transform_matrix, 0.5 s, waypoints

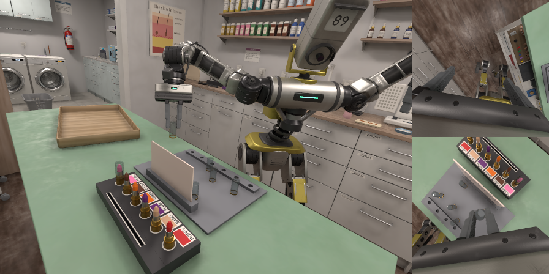R 272 -500 187, 38 4 -93, 10 -100 0, 21. L 337 222 305, 0 0 -100, 0 -100 0, 110. Base. Camera 883 -457 398, -92 9 -37, 6 99 9
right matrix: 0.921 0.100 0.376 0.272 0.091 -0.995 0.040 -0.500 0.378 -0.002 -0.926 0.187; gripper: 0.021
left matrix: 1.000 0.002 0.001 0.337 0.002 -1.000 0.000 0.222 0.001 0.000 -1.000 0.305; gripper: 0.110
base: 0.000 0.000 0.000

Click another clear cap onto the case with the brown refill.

right matrix: 0.947 0.097 0.305 0.394 0.091 -0.995 0.032 -0.596 0.307 -0.003 -0.952 0.178; gripper: 0.000
